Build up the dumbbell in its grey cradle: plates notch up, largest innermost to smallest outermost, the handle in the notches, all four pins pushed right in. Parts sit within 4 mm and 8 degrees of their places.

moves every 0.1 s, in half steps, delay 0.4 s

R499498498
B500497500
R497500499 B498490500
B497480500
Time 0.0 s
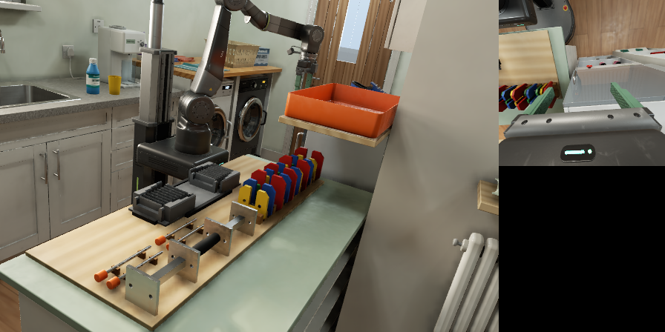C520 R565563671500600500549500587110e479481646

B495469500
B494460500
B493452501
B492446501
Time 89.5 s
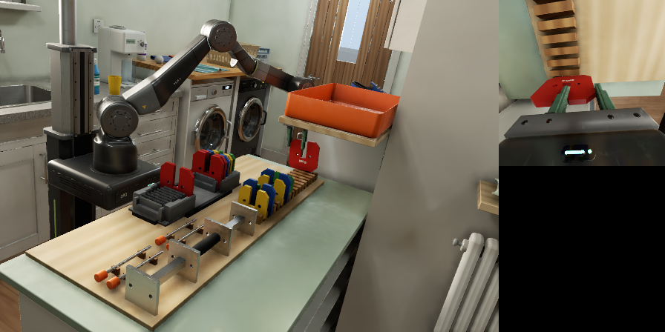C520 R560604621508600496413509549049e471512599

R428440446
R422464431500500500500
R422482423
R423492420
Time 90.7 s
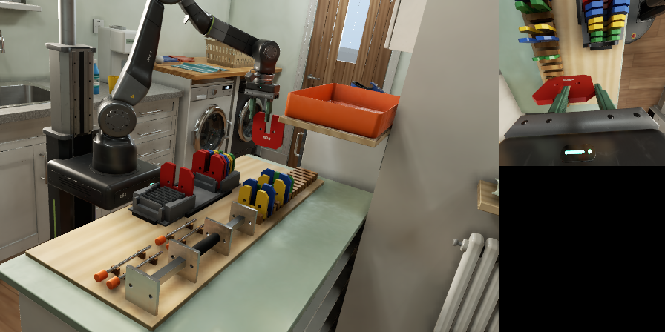C520 R515580586505600498413505549049e429483574

R422492418500500500500
R422494418
R425494420500500500500
R425494420500500500500
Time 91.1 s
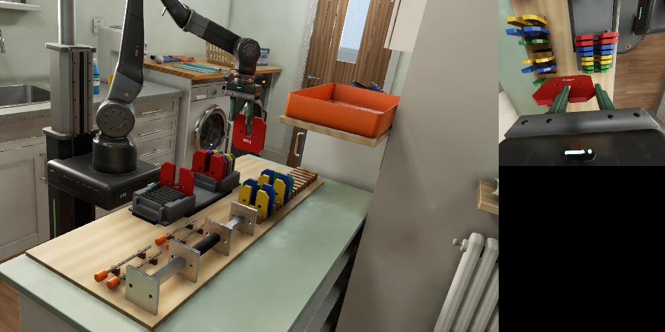C520 R498580568504600499413504549049e414479567

R423494420498500501500
R423494420498500501500
R425494420500500500500
R426494419500500500500
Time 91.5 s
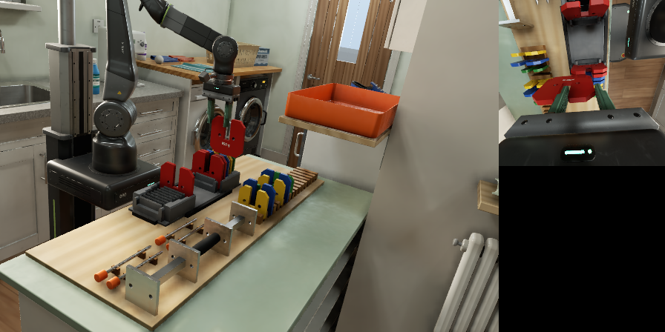C520 R481580550502600500413502549049e399479564

R425494420
R428496423498500501500
R440510437
R457526454
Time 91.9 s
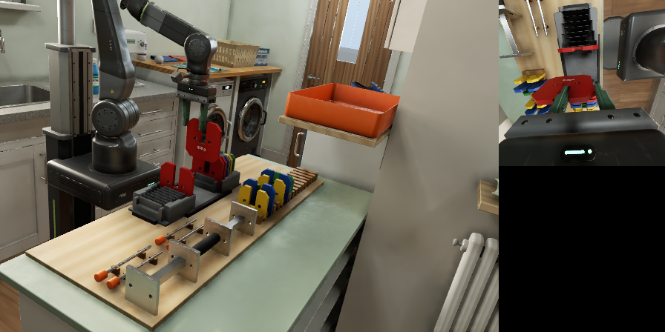C520 R464580533501600500413501549049e389479567

R478552481
R496570501500500500500
R507568512
R509552514
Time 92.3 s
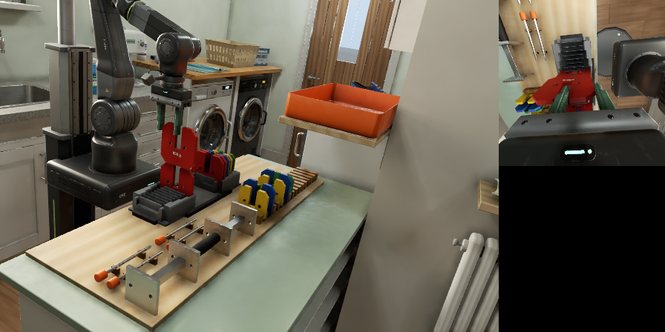C520 R450584519500600500413500549049e389480571

R505530509
R503512503
R503500501
R501496502
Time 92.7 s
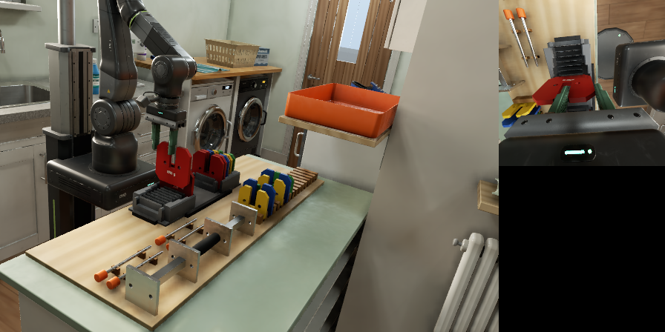C520 R450599521499600500413499549049e398479566

hold
hold
hold
hold
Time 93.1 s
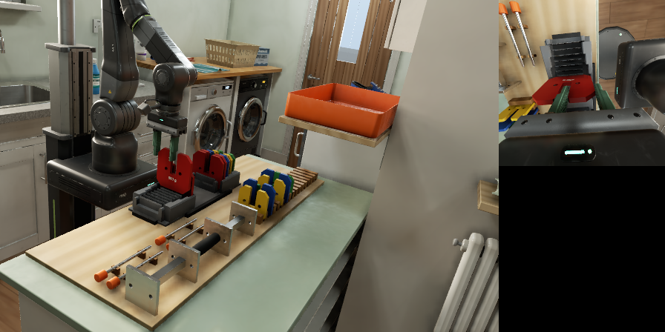C520 R451601521499600500413499549049e400479565

R502496499499500496500
R503496501
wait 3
R500502500
R500510500
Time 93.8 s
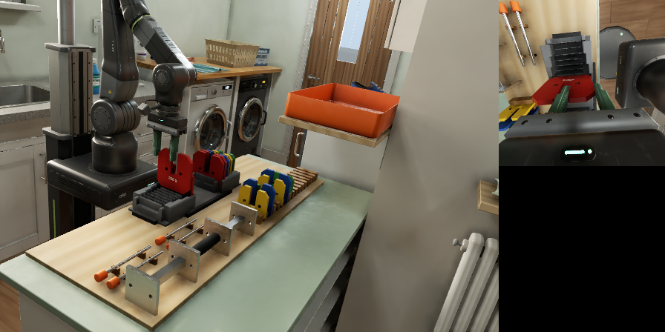C520 R451602521500600500413500549049e400479565

R500516500
R500518500
R500526500
R500532500
R502526499
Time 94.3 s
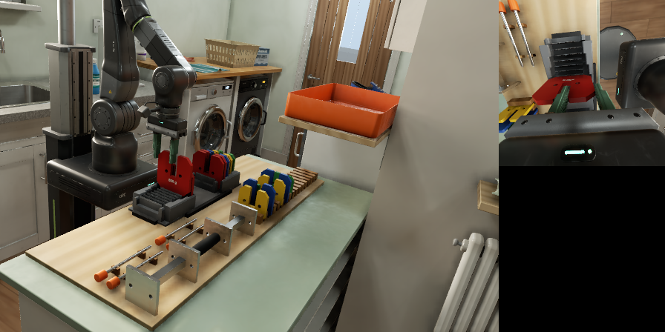C520 R451605521500600500413500549049e403479563

R500522500500500500510
R501512502500500500508
hold
R498498501
